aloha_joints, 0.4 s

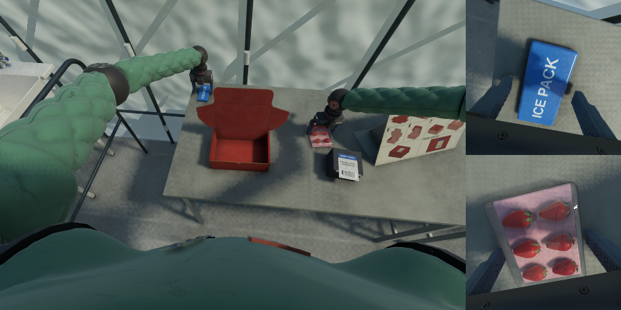R joints 77 51 -115 91 79 -55 -142, 743 -385 30, -1 0 -100, 13 -99 0, 110. L joints 67 19 -92 43 81 -68 -155, 994 213 26, 0 1 -100, -2 -100 -1, 82. Torso joints 909. Base. Head 3 60. Camera 134 1 831, 49 3 -87, 6 -100 0
[1.176, 0.330, -1.607, 0.749, 1.418, -1.181, -2.708, 0.75, 1.336, 0.896, -2.008, 1.586, 1.379, -0.954, -2.483, 1.00, 0.909, 0.000, 0.000, 0.000, 0.056, 1.042]

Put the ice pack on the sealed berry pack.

[1.165, 0.320, -1.607, 0.727, 1.418, -1.169, -2.718, 0.75, 1.325, 0.884, -2.017, 1.569, 1.375, -0.934, -2.481, 1.00, 0.910, 0.000, 0.000, 0.000, 0.054, 1.041]
